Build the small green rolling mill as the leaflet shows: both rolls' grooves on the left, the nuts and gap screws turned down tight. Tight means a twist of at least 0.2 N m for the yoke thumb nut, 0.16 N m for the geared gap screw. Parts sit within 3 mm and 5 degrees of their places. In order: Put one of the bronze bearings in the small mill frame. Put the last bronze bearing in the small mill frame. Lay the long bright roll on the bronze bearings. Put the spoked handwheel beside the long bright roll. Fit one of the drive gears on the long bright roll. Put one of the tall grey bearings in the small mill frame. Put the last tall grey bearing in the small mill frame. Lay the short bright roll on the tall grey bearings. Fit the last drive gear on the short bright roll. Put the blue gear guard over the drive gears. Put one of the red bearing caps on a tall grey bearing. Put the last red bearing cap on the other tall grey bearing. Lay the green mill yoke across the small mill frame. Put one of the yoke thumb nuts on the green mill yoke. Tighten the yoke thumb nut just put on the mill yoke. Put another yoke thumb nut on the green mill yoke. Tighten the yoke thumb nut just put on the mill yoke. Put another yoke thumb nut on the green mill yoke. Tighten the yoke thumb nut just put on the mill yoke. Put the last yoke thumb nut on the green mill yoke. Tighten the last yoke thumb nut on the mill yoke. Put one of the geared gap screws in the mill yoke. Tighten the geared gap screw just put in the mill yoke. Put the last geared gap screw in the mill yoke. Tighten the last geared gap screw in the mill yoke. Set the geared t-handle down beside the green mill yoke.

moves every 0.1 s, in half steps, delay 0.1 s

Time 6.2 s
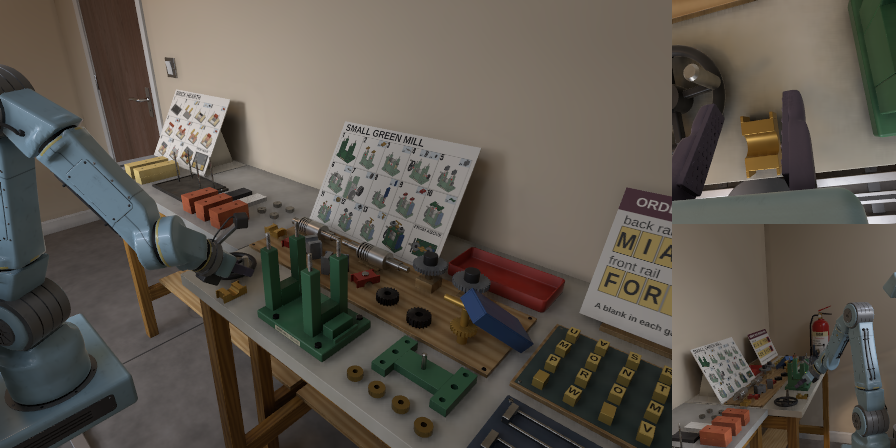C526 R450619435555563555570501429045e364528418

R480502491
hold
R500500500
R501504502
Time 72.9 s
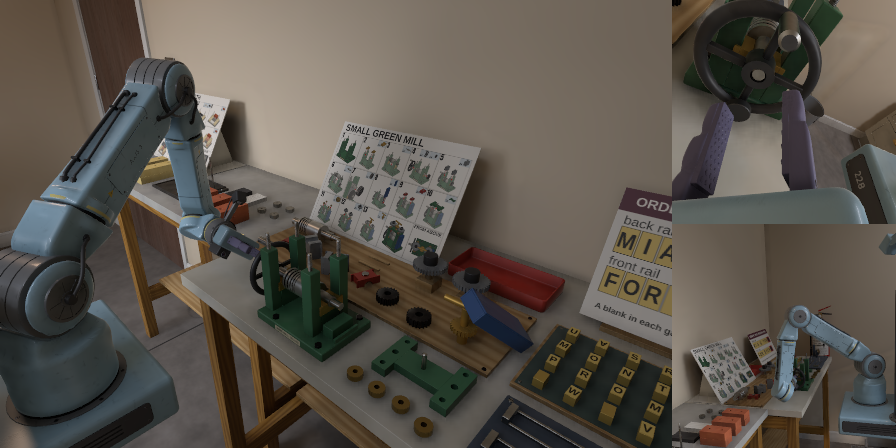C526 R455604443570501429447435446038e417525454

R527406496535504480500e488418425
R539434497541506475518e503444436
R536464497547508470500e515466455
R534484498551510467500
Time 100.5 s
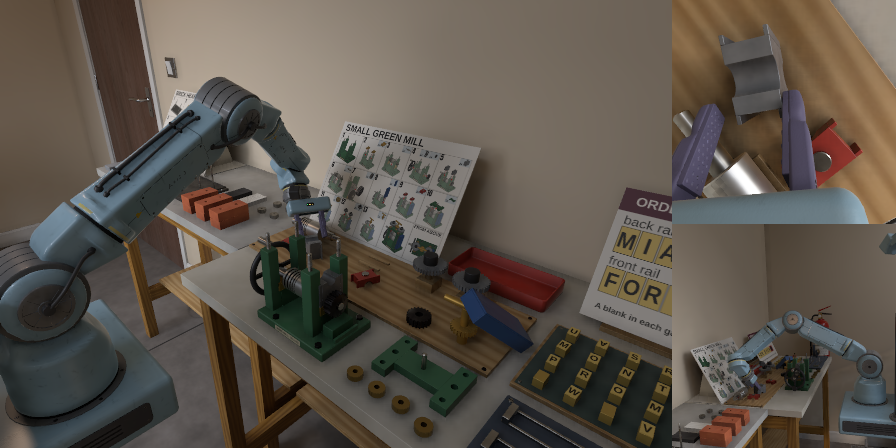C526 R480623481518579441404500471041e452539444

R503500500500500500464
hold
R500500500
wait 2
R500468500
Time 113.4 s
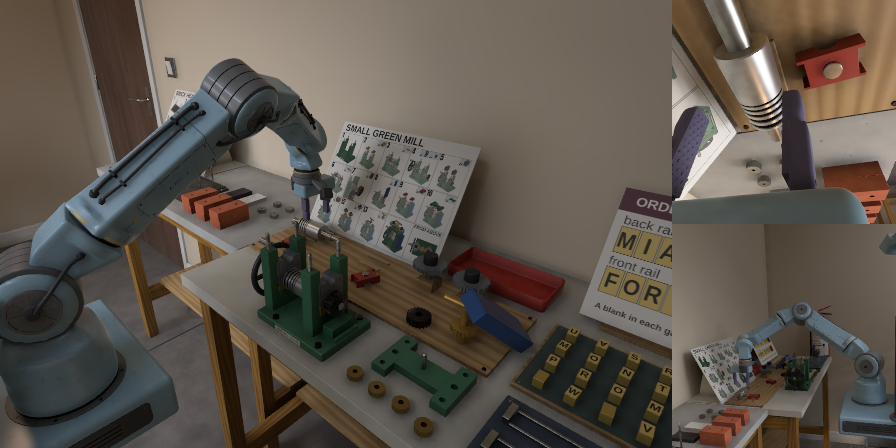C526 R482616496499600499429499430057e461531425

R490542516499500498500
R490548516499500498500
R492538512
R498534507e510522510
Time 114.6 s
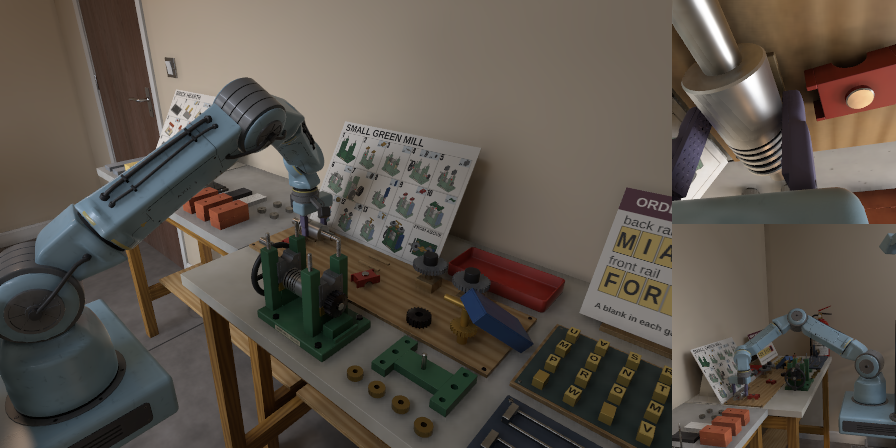C526 R481630499500600499429499430043e464538431

R501500502502500499490
R501500502502500499490
R501500502500500500490
hold
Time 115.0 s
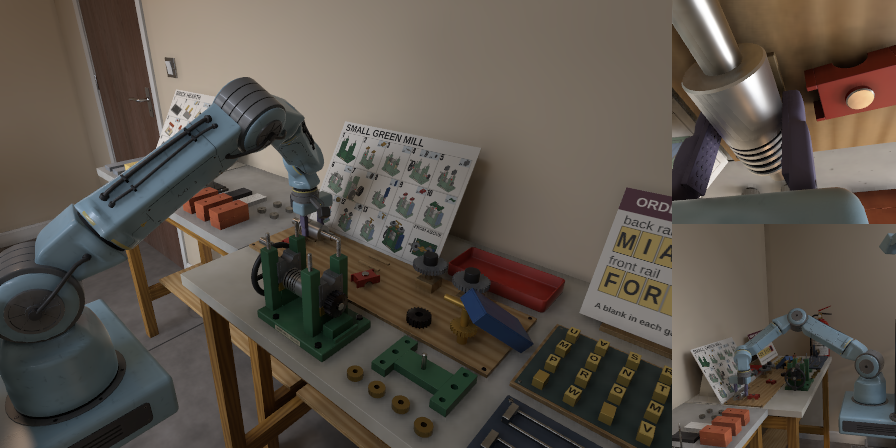C526 R481630499500600499429499430043e464538430

hold
hold
hold
R501468502
R500434497
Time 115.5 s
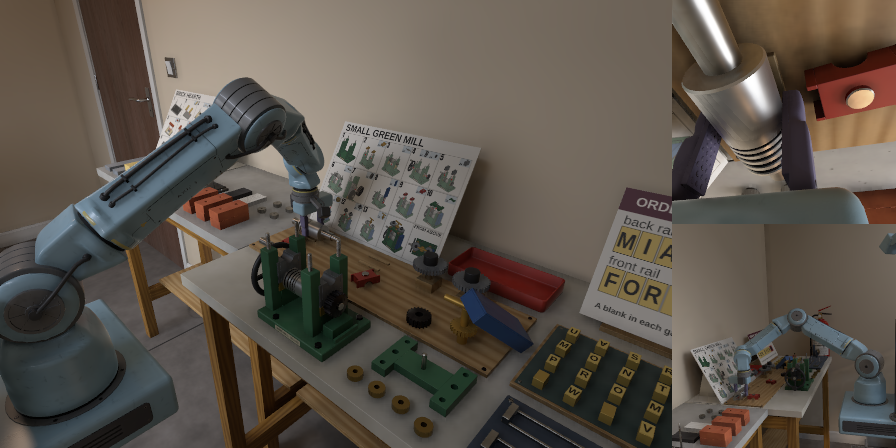C526 R481628499499600498429498430043e463538430

R498406478500500500500
R498398456497500503500
R502402445495500504500
R501404443495500507500e485448446
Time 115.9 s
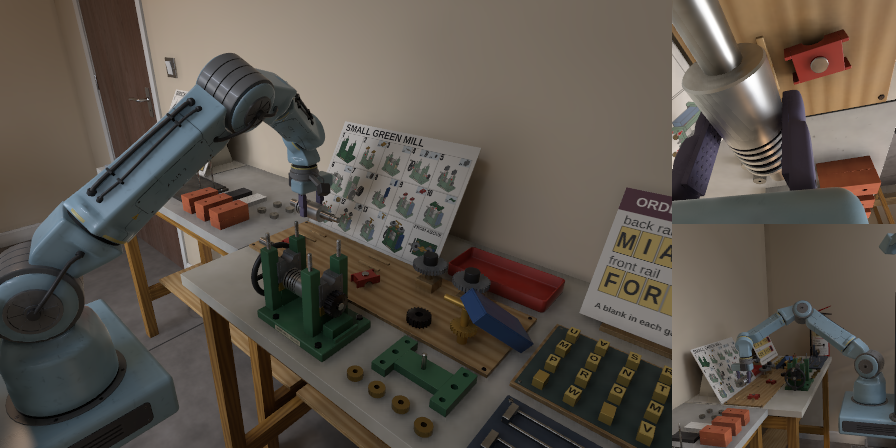C526 R481609491497600496429495430043e459525422

R496408444495500507500
R499408442495500504500
R497414436495500504500
R499422429495500507500
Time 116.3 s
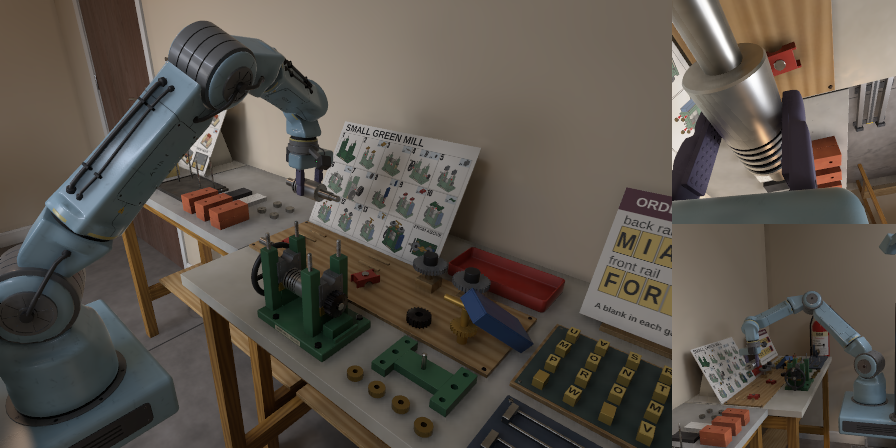C526 R480590479492599492429489430043e454515410

R499438416493500508500
R499456406494500505500
R500474400494500505500
R501486399494500505500
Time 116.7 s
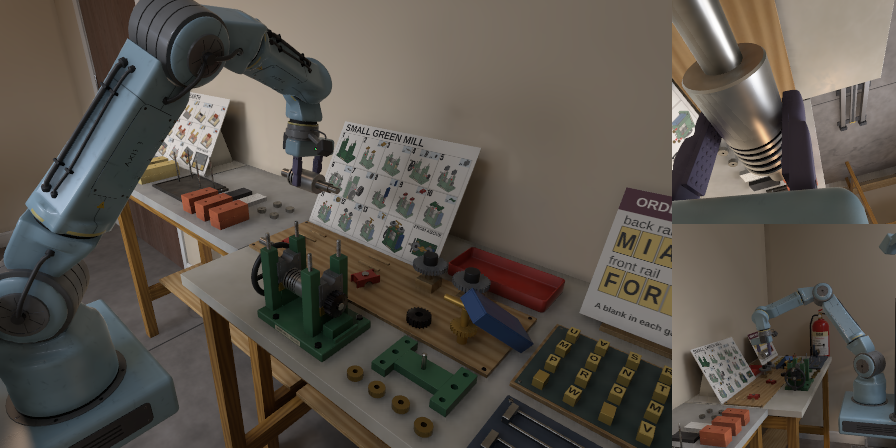C526 R480582459487598487430482431043e448506398

R501492396494500505500e476472438
R499494396497500505500e472474440
R500494398497500505500
R500494398494500505500
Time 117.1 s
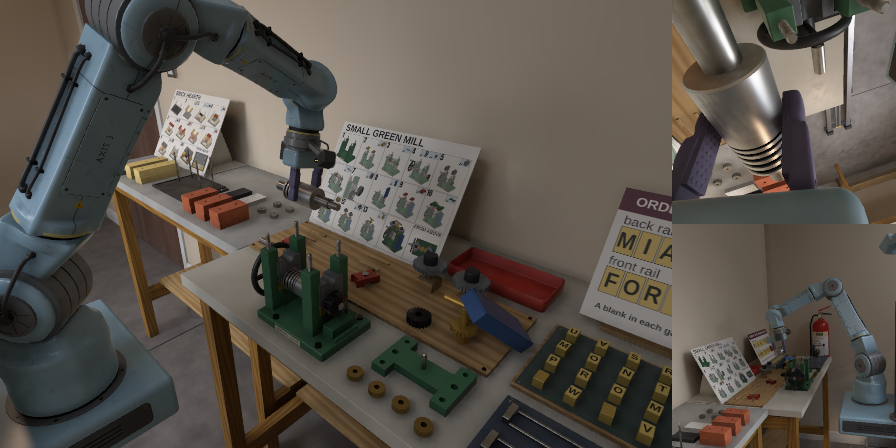C526 R480581436482597483431476432043e442500385

R500500398494500505500
R501510402495500507500
R503538431495500504500
R506562459
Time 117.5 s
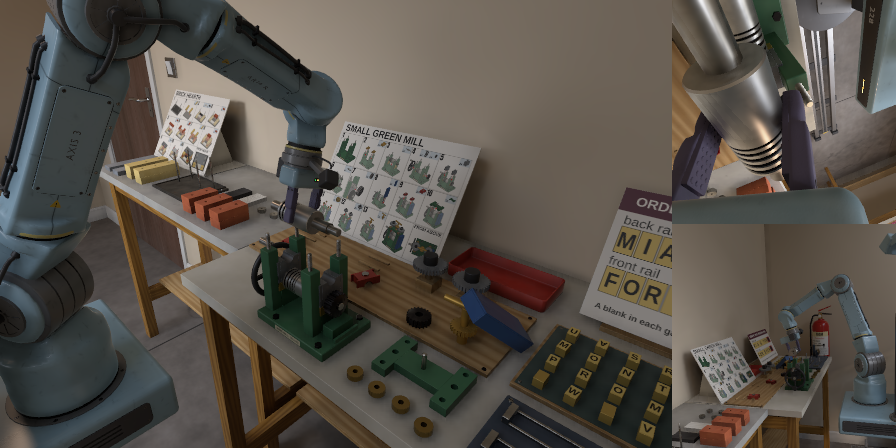C526 R480586417478595479432470433043e439498378

R505546481500500500500
hold
hold
hold
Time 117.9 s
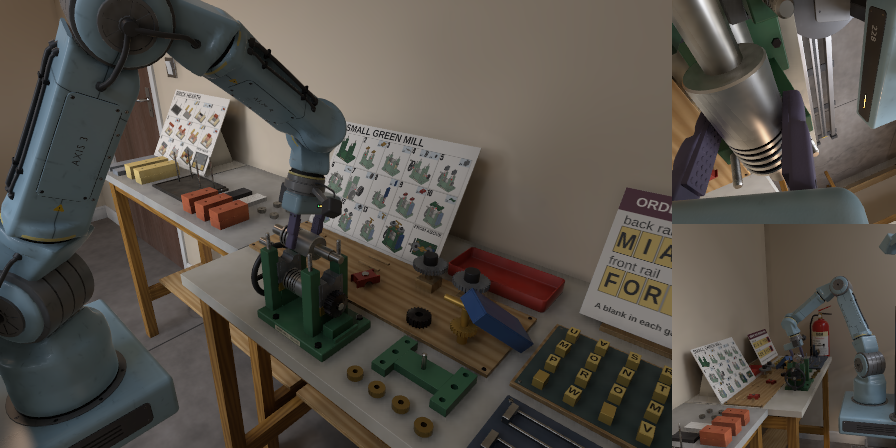C526 R480592414478595479432469433043e441500377

R500496500
R500500500
R500502500
R501504502502498499500
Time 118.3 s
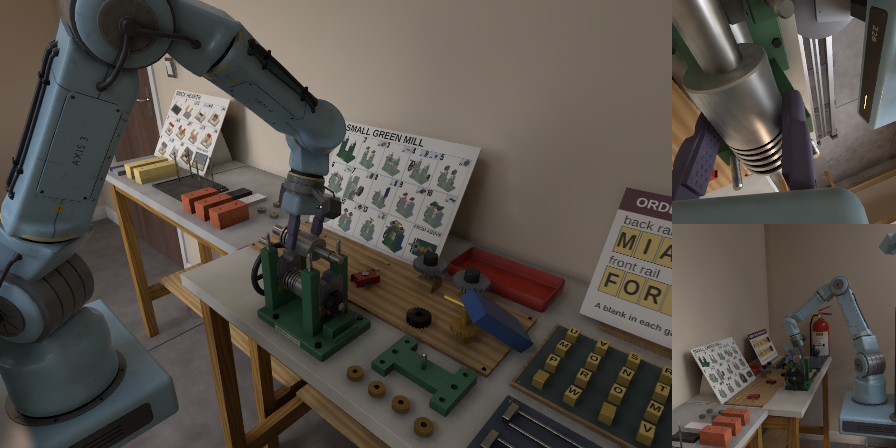C526 R480594414478595479432469433043e442500377

R500504500
R500504500
R502504499
R501504502
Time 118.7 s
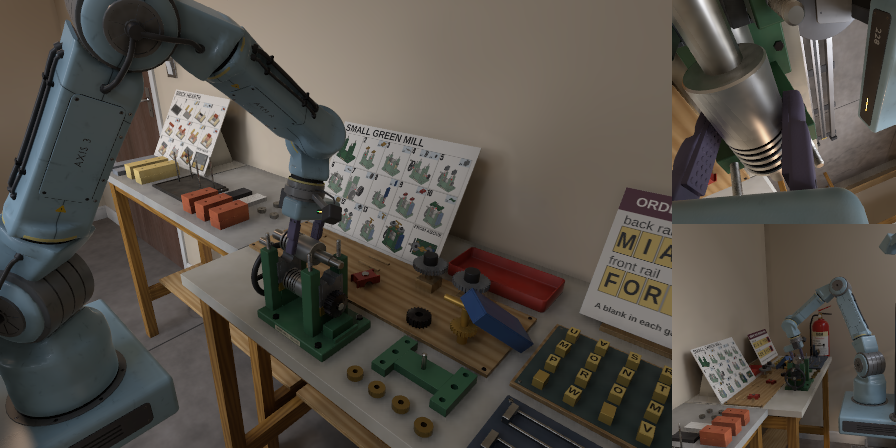C526 R480596414478595479433469432043e443501377

R501504502
R500504500
R500504500
R500504500
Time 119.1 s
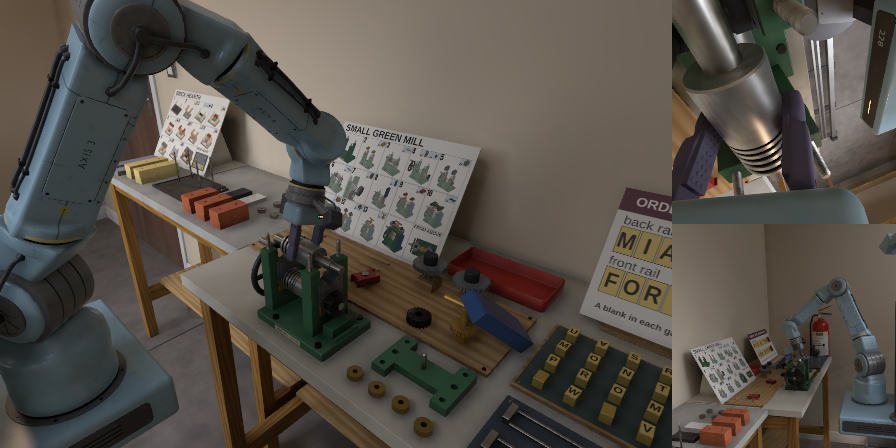C526 R480598414478595479433469433043e445502378

R500504500
R500504500
R501504502
R501504502
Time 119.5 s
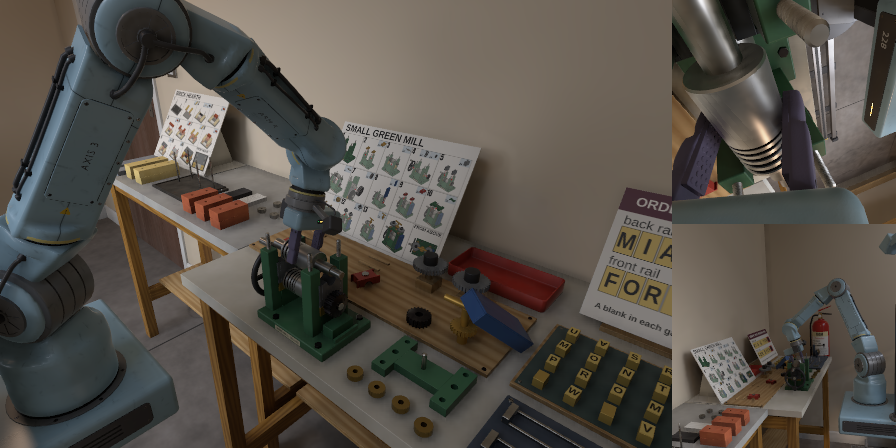C526 R480601414478595479433469433043e446503378

R500502500
R500502500
R501504502
R501504502
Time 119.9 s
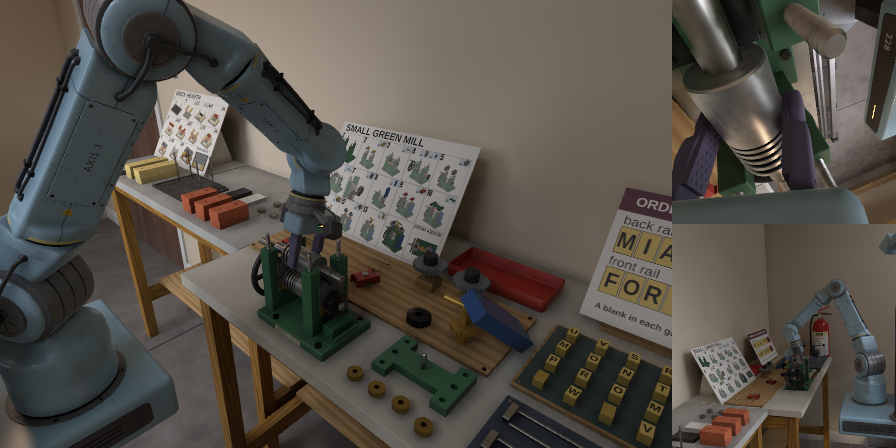C526 R481603414478595479433469432043e448503378

R500504500
R500504500
R500504500
R498504501
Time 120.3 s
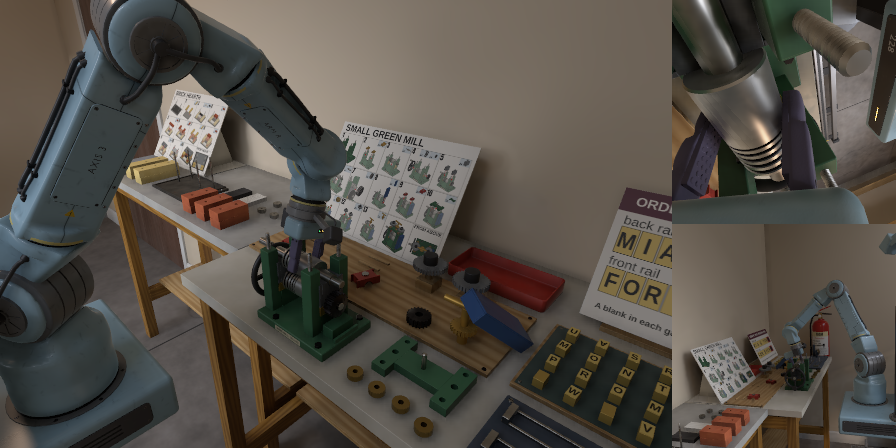C526 R481605414478595479433469433043e449504378

R500504503502500499500
hold
R501494502
hold
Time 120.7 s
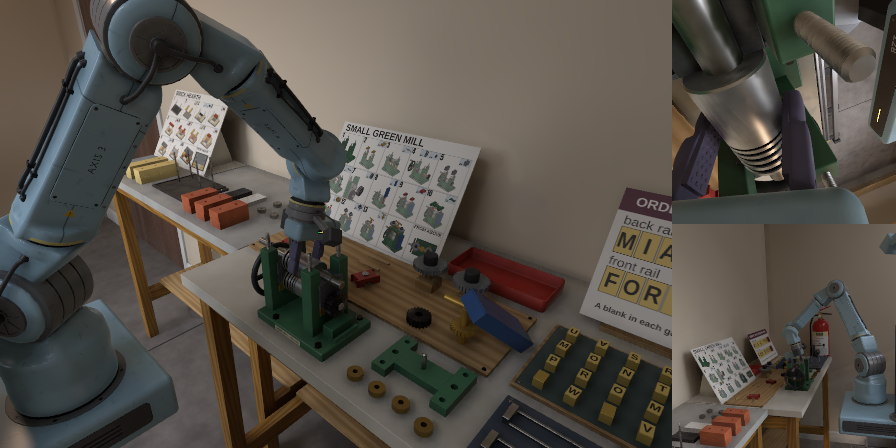C526 R481605414478595479433470433043e449504378

hold
hold
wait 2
R498500501500500500510
R498500501500500500508
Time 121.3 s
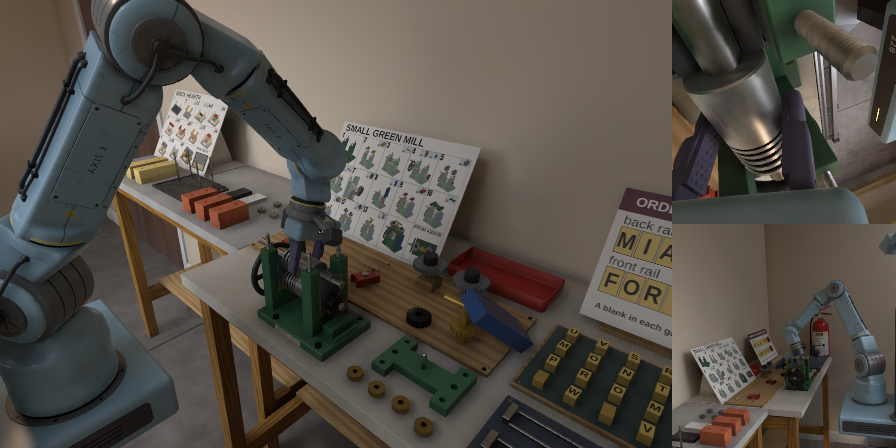C526 R481605414478595479433470433043e449504378

hold
hold
hold
R499500498
R497494497
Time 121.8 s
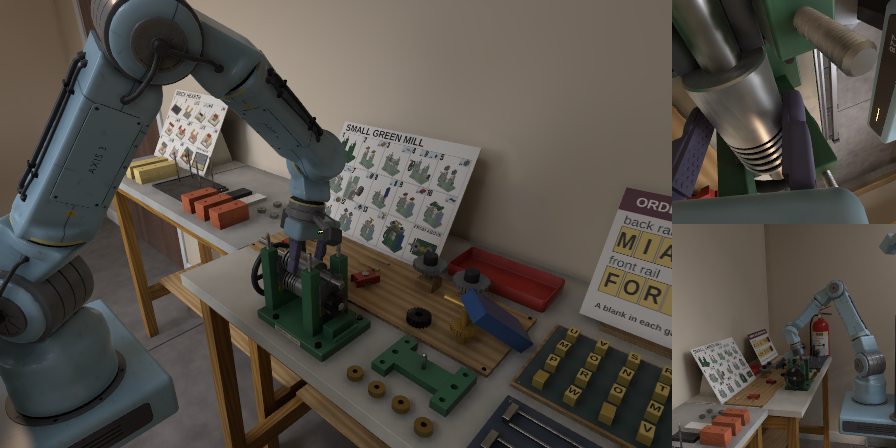C526 R480605414478595479433470433051e449504378

R504464502
R514434512499502498500
R527438514495520491500
R537458508489542483500
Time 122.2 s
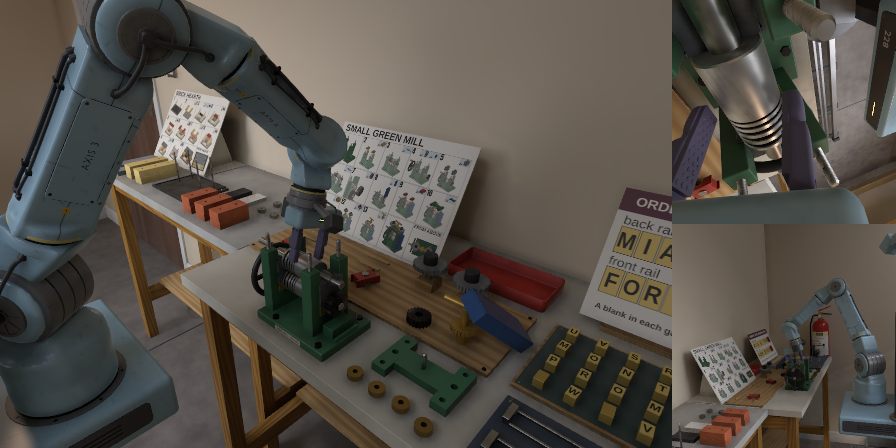C526 R482595416479595479430470435051e444501379

R544470503485554478500
R545470505487556477505
R548472505488554476500
R549476504490554475500
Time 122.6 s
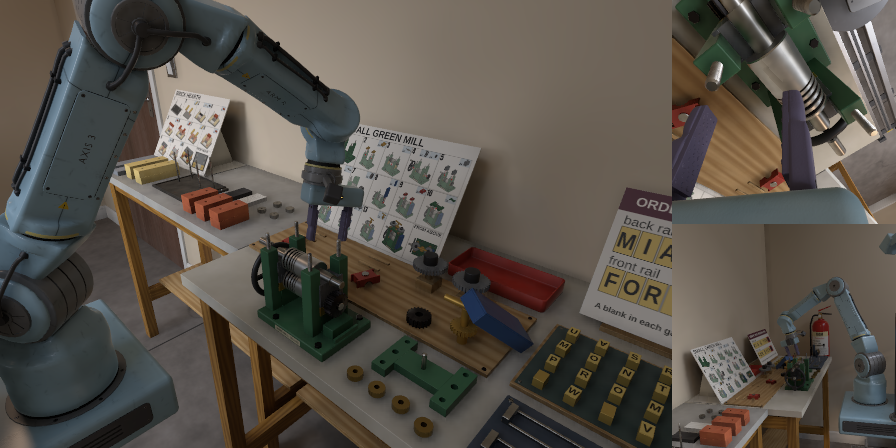C526 R492588417486596476407479471054e443501383

R548482505492554473500
R548486505493554475500
R551490506493554475500
R552494504494554474500
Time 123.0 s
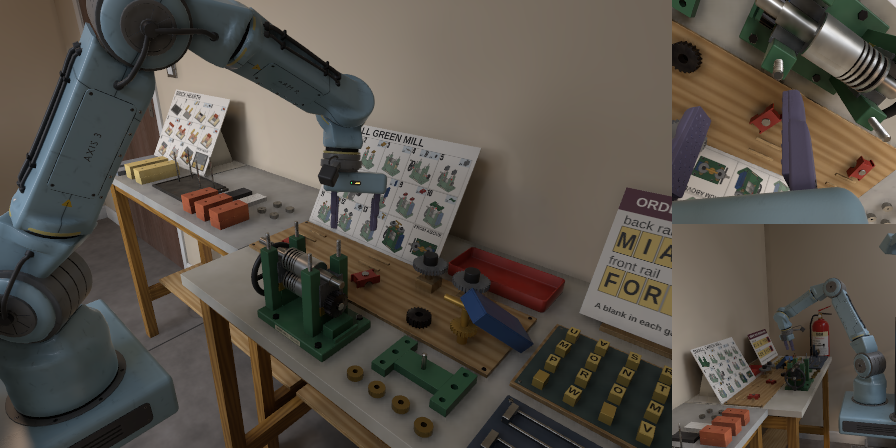C526 R503585418494596474401497513056e445502388

R552500504497554474500e523516512
R552506504497554474500
R549516504499554473500
R543524506500554472500
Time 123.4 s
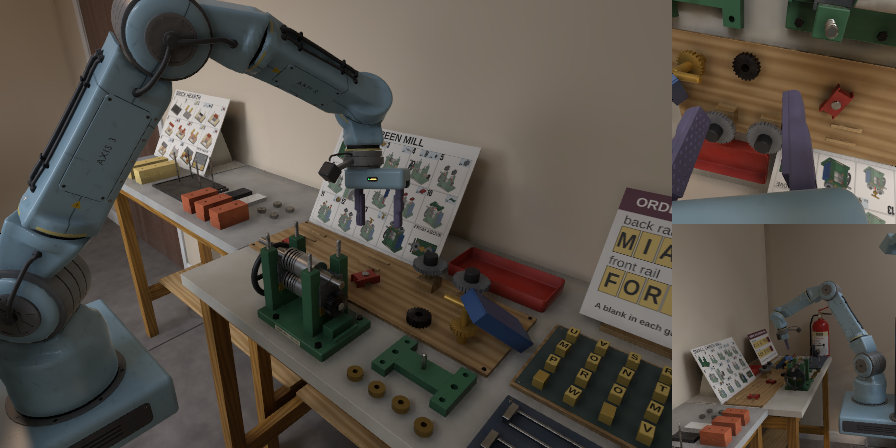C526 R515585419502596472416517552056e450506391

R537528504500554472500
R531530503502554473500
R527532504503554472500
R525536503505554471500
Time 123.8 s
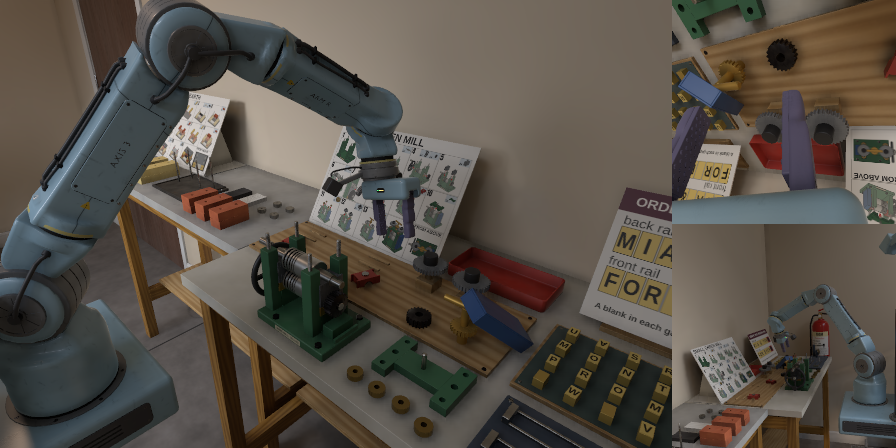C526 R522592419511595470449531580056e453509396

R524542501506554469500
R522546502506554469500e517516517
R522548502507552471500e518520519
R522548502510552471500
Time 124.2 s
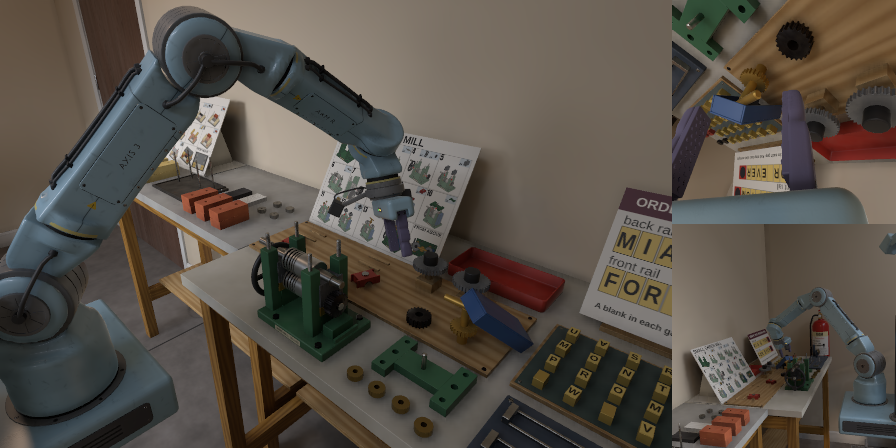C526 R527601420519593467493534594056e457513401

R520548502512554470500
R521546504512552467500
R522548502513550469500
R522548502515552470500
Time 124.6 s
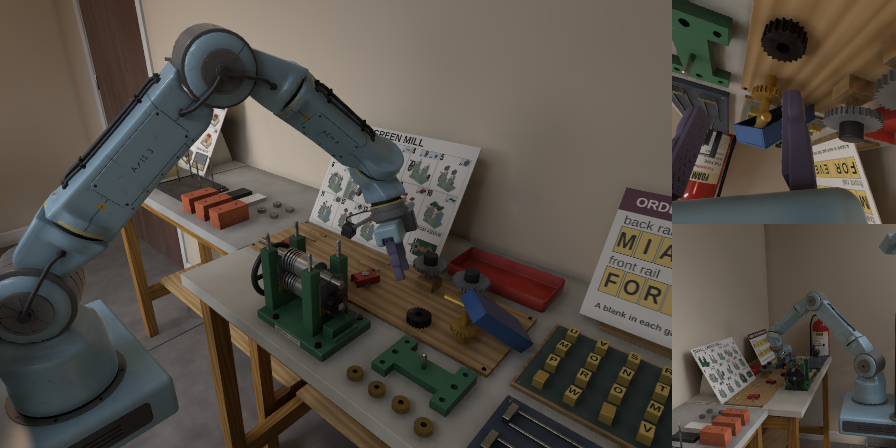C526 R532612421528590466537523590056e460518407

R521546501515550470500
R520544502516548469500
R512528503511530478500
R504510502504510492500
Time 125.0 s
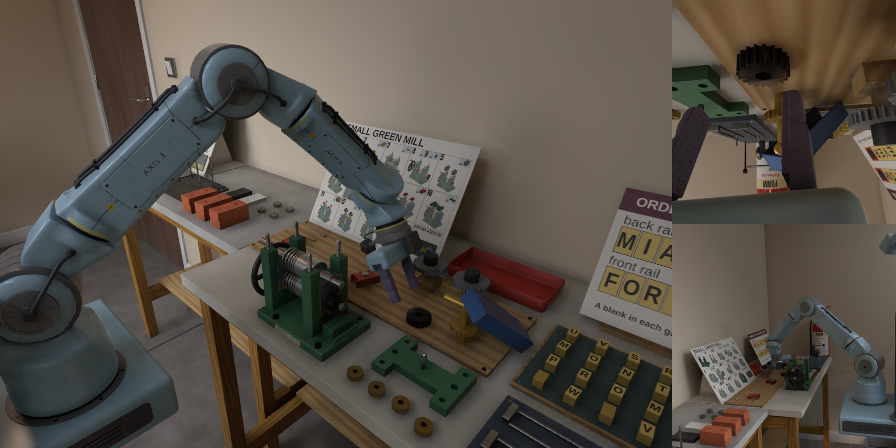C526 R537622421535587465570501572056e462524415

hold
hold
R511512491
R520526484
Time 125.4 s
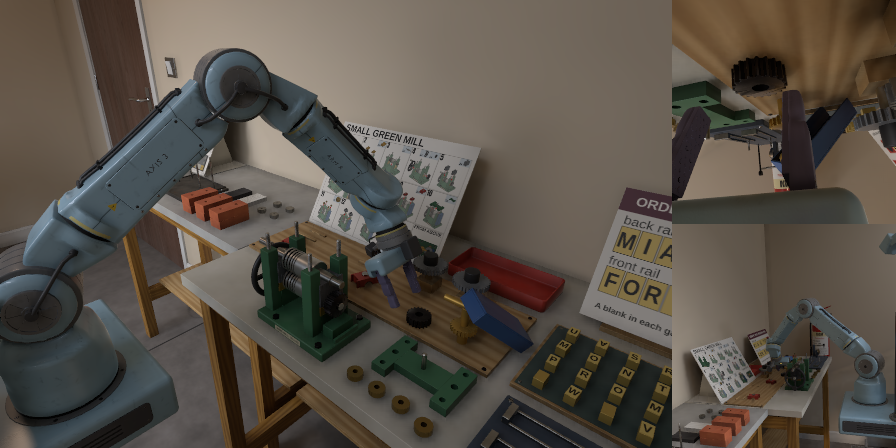C526 R537622421536586465571499571056e462525415

R521530481e525522490
R513524484
R510520487
R507520489
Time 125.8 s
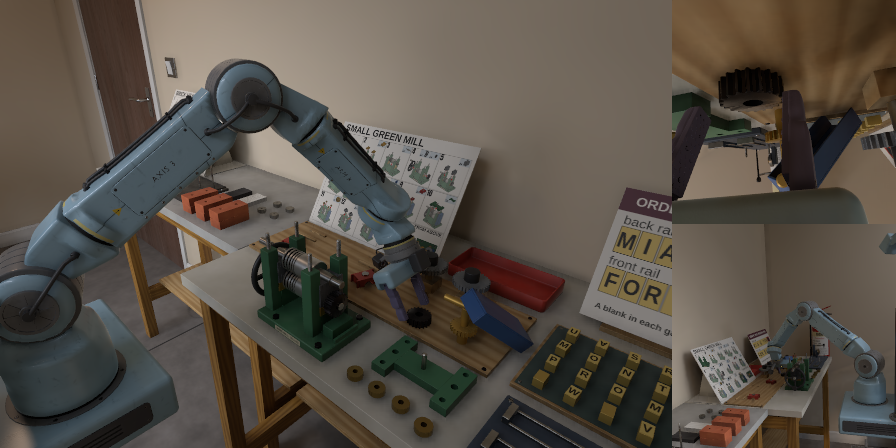C526 R541628417536586465571500571056e467529413

R502512493
hold
hold
R500500500500500500460
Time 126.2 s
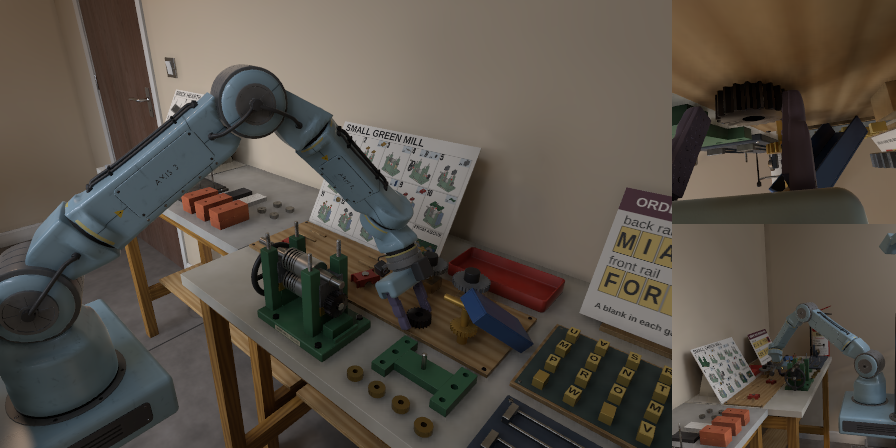C526 R541630416536586465571500571056e467529413

R500500500500500500460
R500500500500500500460
R500500500500500500460
R500500500500500500490
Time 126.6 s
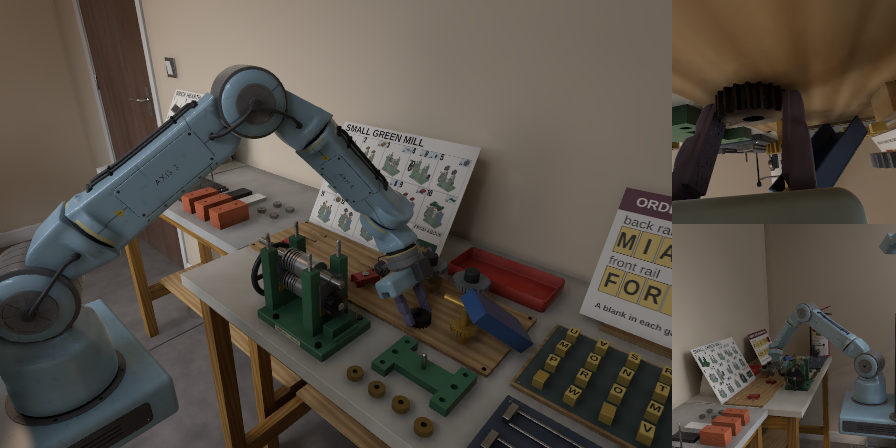C526 R541630416536586465571500571042e467529413

R500500500500500500490
R500500500500500500490
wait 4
R500466500
R496438498503500503500
R480446491517500517500
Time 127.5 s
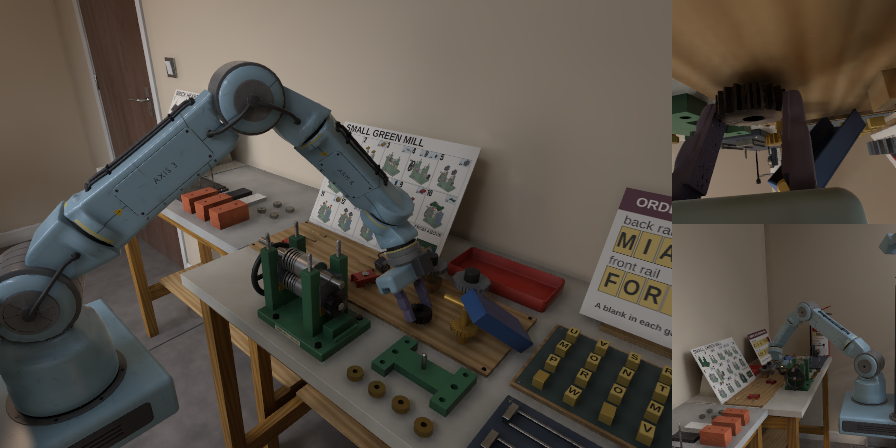C526 R541624416535587465571500571042e465525411

R466472483533500535500
R460482478541500542500
R458482483541500542500
R456482484542500543500e516504392
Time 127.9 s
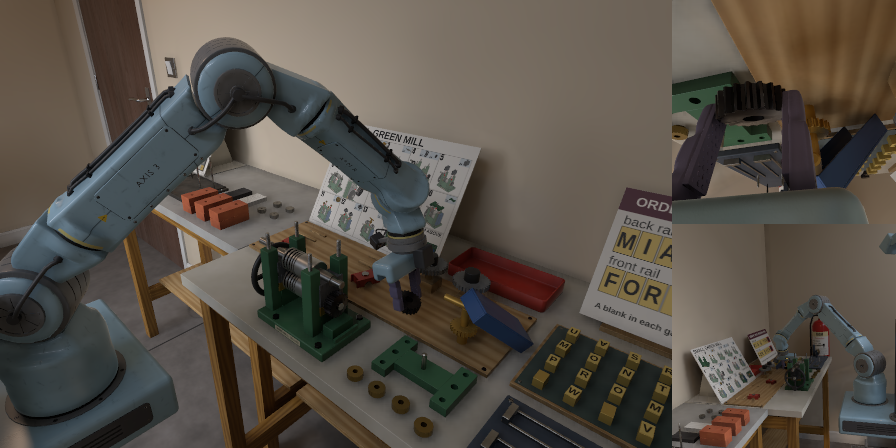C526 R533619412509599491571500570042e467520390

R457480481542498543500
R458478480544498542500
R458476483543500545500
R457476481543500545500
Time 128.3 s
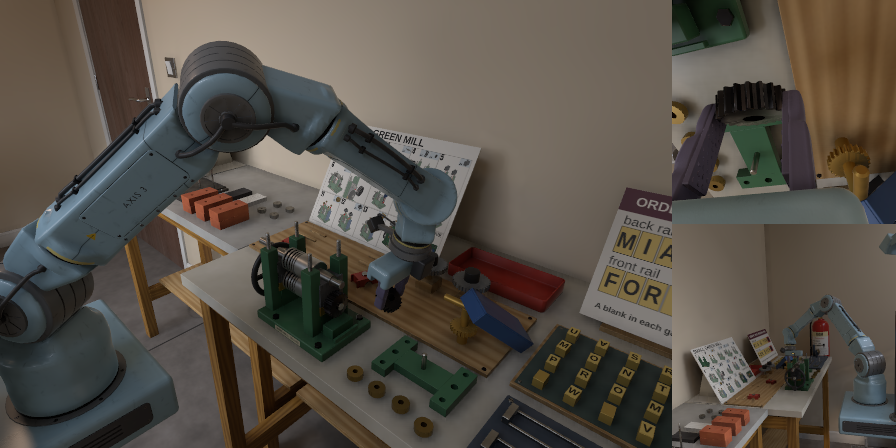C526 R523614408477595522571501570042e470524370

R458476483542500543500
R458476483542500543500e515540426
R459474481542500543500e515546426
R458474477542500543500
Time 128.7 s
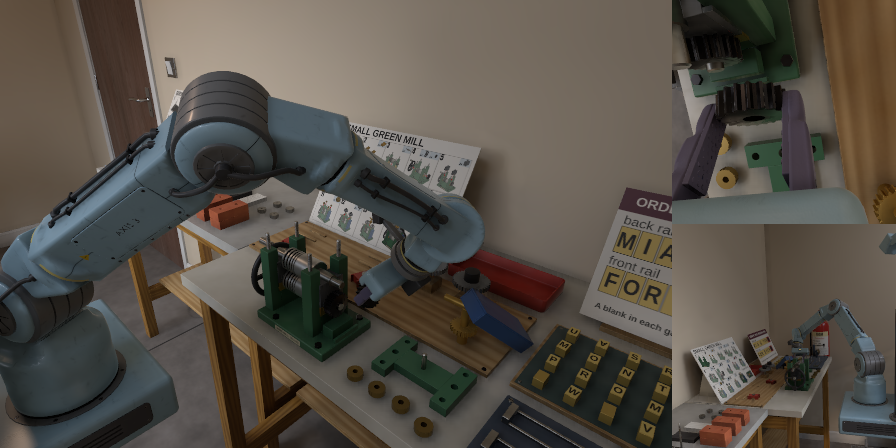C526 R514608404450572549571501570042e472531354

R462474479540500540500
R477484488526500526500
hold
R498500501
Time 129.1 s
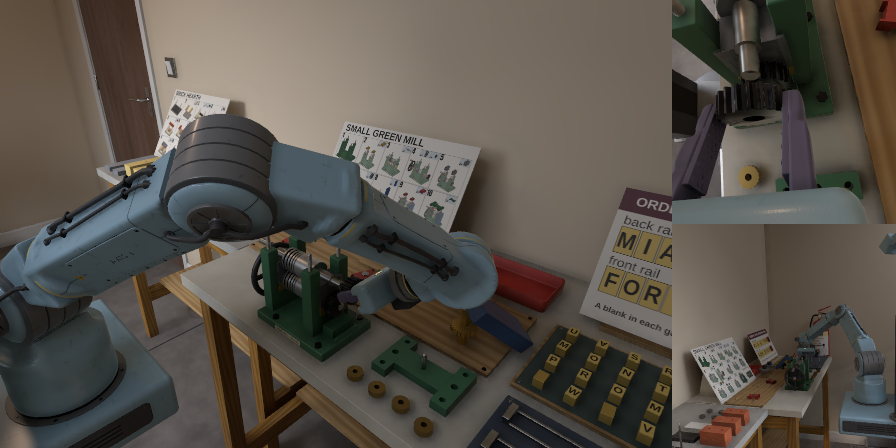C526 R509605401439550561571501570042e474537346

hold
hold
R497500503
R493500508
R492500509
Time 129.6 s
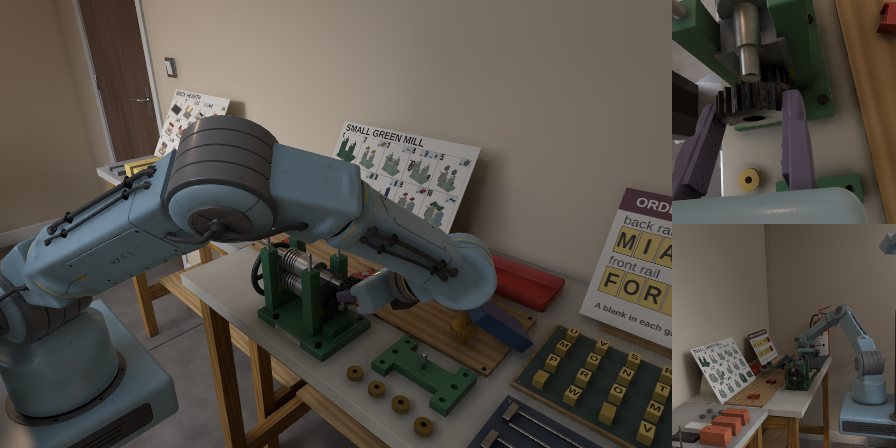C526 R508605402439550561571501570042e474537346

R493500508
R492500506
R492500506498500501500
R493500508
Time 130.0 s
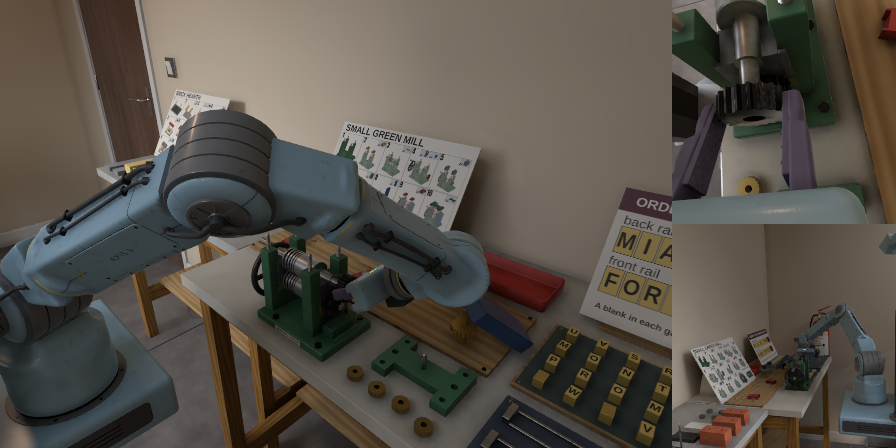C526 R506605404439550561571501570042e473536347

R493500508
R492500509
R492500509
R493500508
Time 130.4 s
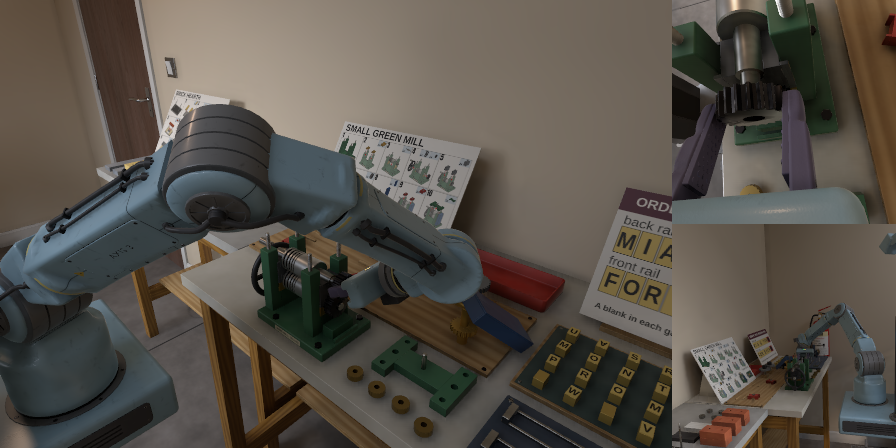C526 R505605406438550561571502570042e473535348

R493500508
R492500509
R493500508
R493500508
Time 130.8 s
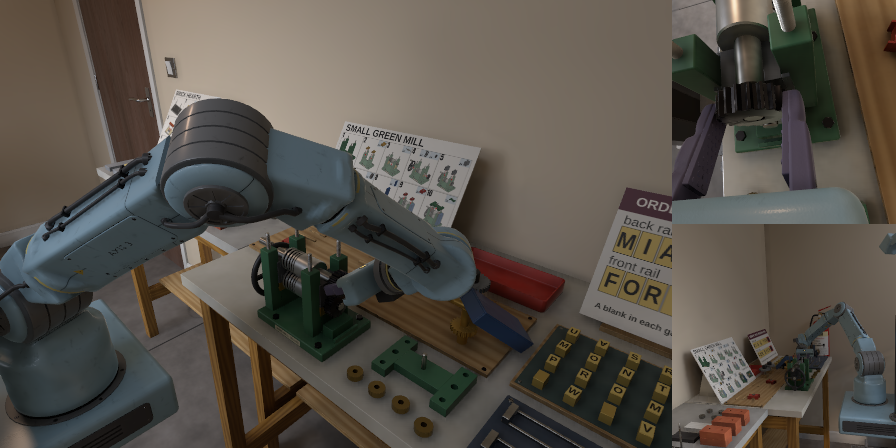C526 R503605407438550561571502570042e472534349

R493500508
hold
hold
R498500501500500500510
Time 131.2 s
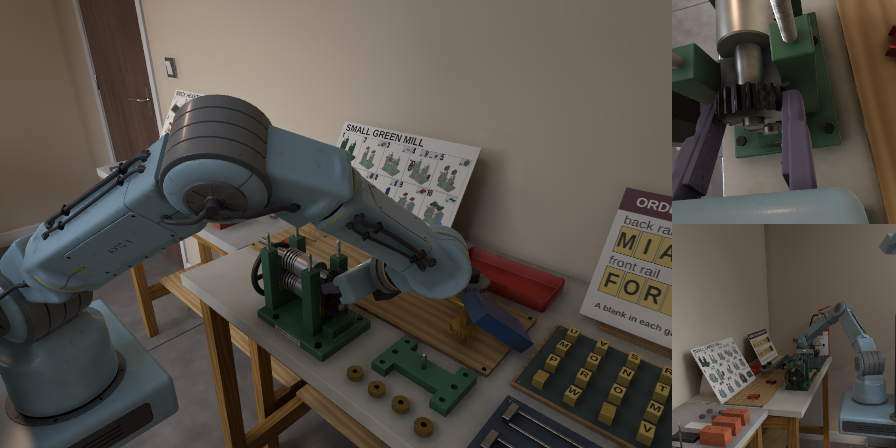C526 R502605408438550561571502570042e472533349

R498500501500500500508
hold
hold
hold
R504500502
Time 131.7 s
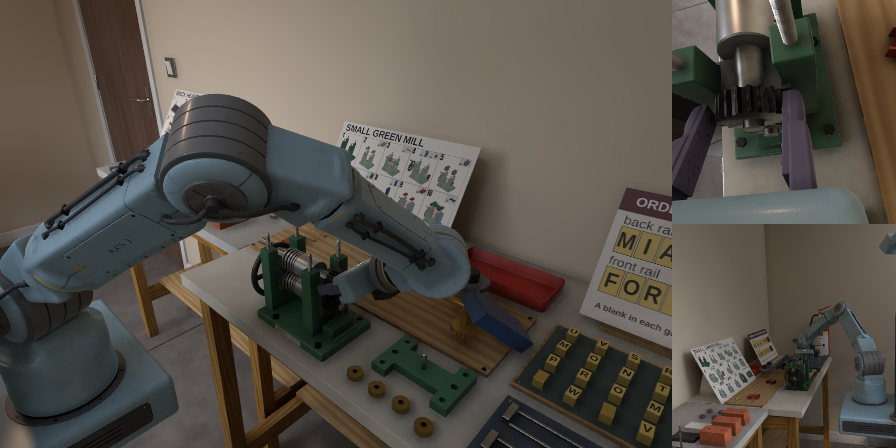C526 R502605408438550561571502570050e472533349

R507498502
R512492493
R517486483
R522484480
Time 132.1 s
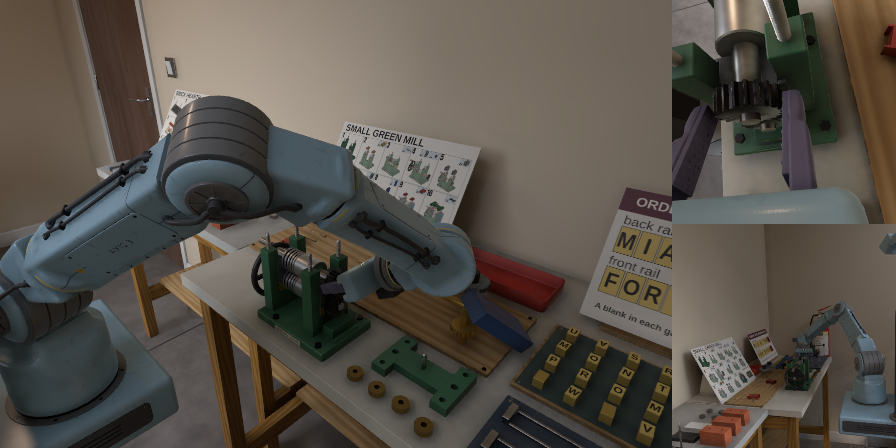C526 R505603407439550561571502570050e472534349

R522484480502498496500
R522492482500492474500e491490492
R521502488500484452500e479472496
R521506494498478443500e475464504
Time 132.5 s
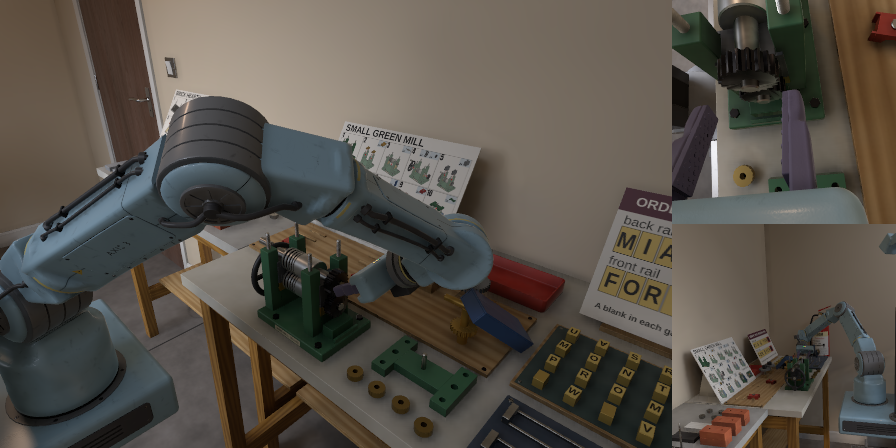C526 R510602403445561557565488575050e470531348

R522506492495474443522e475464507
R521504491493472447500
R522504490493470449500
R522504490491466453500
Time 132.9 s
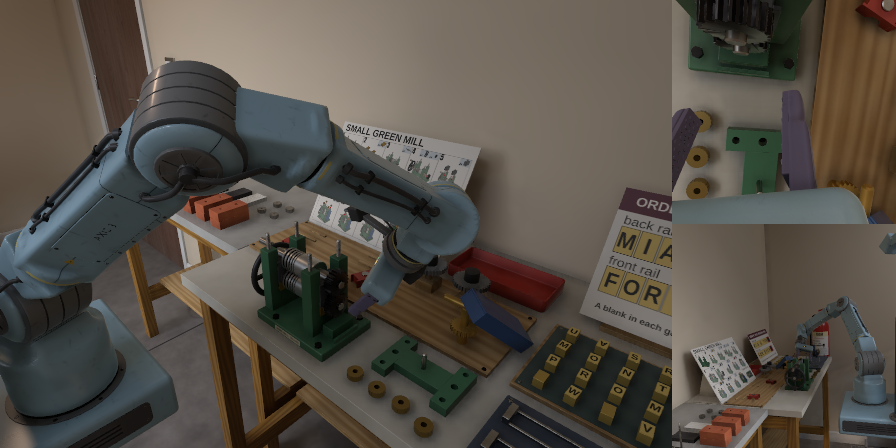C526 R515603401464582544538470587072e465524349

R522502490488464456500
R521502491487464462500
R521502491484462464500
R521502488484462467500
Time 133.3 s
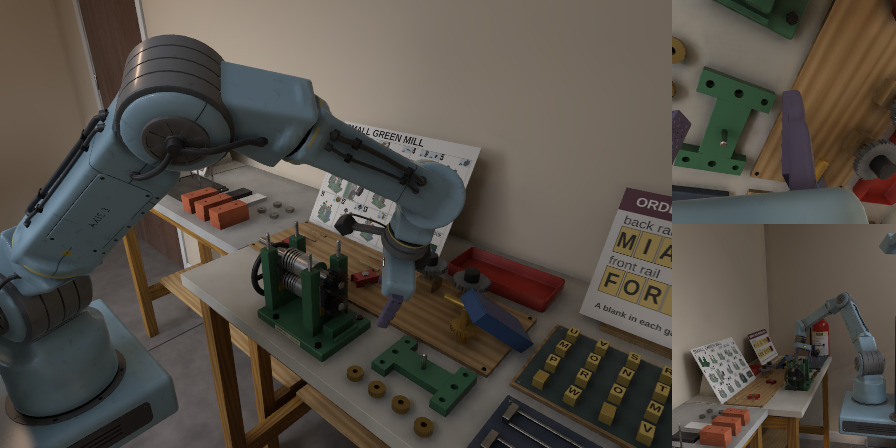C526 R520603399481594528502472596072e462519353

R521502488485462471500
R521502488483460475500e498494514
R521500491481458479500e500496516
R522500490479452481500e503498520
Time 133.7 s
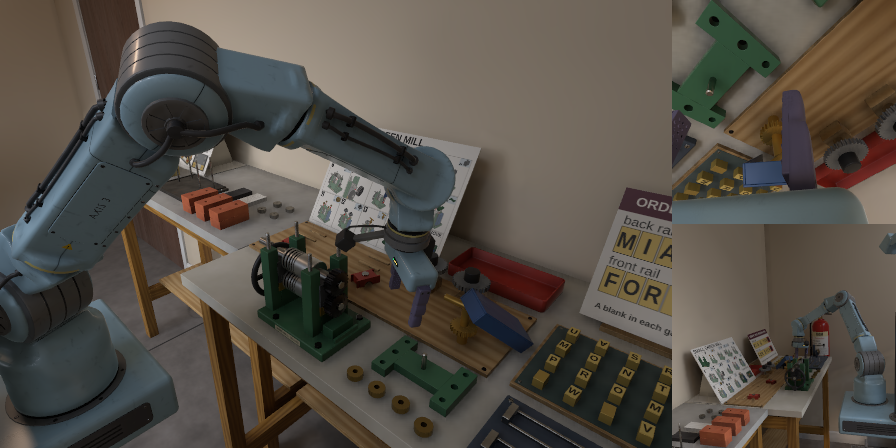C526 R524604396494599512468487594072e462518357

R523500487479446483500
R522500490487442490500
R524500491495440497500
R524502491497440500500
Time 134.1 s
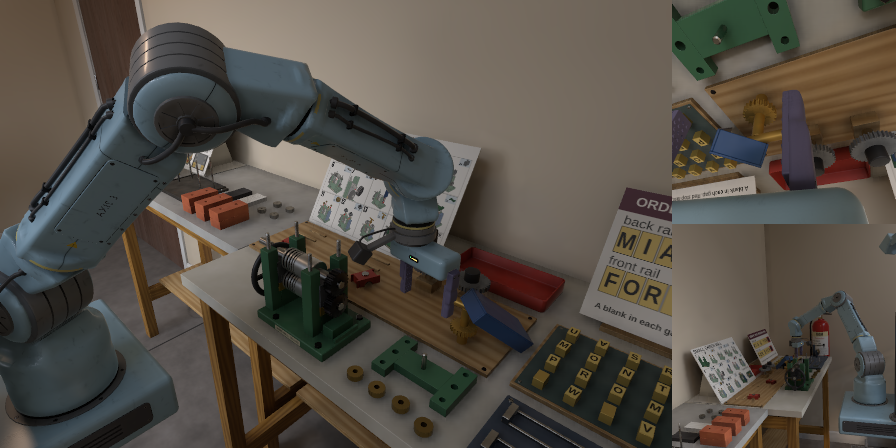C526 R529604394500600501430499571072e464519358

R522500490500438500500
R524498491500438500500
R524500491500440500500e516524485
R522502492500438500500e516524485
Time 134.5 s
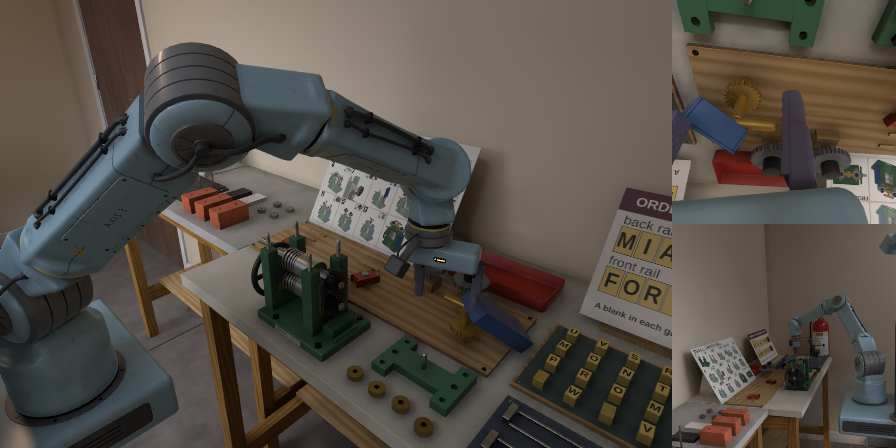C526 R535604392499600500405499532072e467524356

R522500490500438500500e514522489
R524500491500440500500e515520493
R525500493500440500500e515522493
R522502492500438500500
